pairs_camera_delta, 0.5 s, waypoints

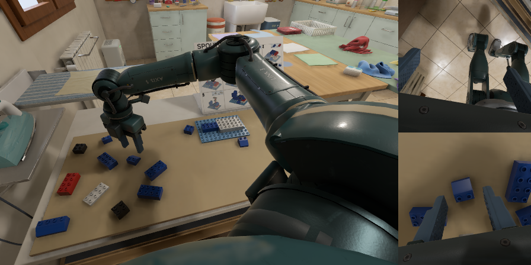R -209 42 559, 0 73 68, 92 27 -29, 47. L -391 197 57, 0 74 68, 71 -48 52, 110. Base. Head -45 43. Camera 1310, 0 -74 -68

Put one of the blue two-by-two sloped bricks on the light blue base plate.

R: position x=-10 y=+5 z=-3 rotation rx=+0.0 ry=-2.0 rz=-1.4 grip=-3 | L: position x=+0 y=+0 z=+0 | base forward=+0 left=+0 turn_left=+0.0
